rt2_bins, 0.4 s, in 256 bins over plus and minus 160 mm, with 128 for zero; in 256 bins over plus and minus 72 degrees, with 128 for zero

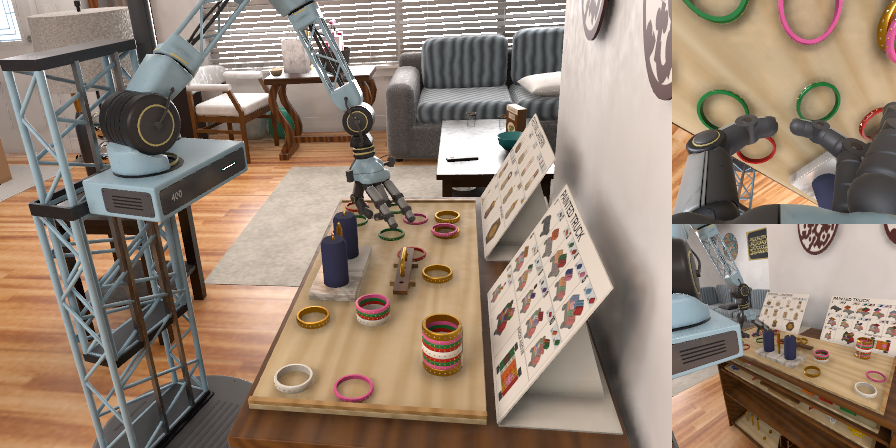R 444 411 51, 12 -5 -99, 86 -50 12, 14, tips 0 -20 158, 30 124 157, 0 17 160, -30 124 157. Base. Camera 1045 -1046 723, -41 82 -40, 91 41 -7

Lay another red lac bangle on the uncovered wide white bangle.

0 68 112 126 128 128 128 232 128 128 128 128 128 128 128 128 128 128 128 128 128 128 128
